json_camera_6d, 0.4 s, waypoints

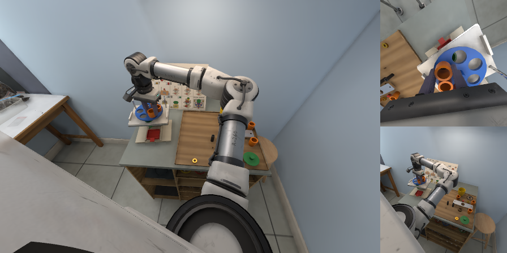R -187 -72 616, 1 67 75, -95 -23 21, 37. Base. Camera 1398, 0 -67 -74
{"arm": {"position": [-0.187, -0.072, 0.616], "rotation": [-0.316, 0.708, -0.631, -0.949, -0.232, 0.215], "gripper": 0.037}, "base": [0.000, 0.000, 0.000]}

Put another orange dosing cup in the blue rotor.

{"arm": {"position": [-0.187, -0.067, 0.622], "rotation": [-0.316, 0.708, -0.632, -0.949, -0.232, 0.215], "gripper": 0.027}, "base": [0.000, 0.000, 0.000]}
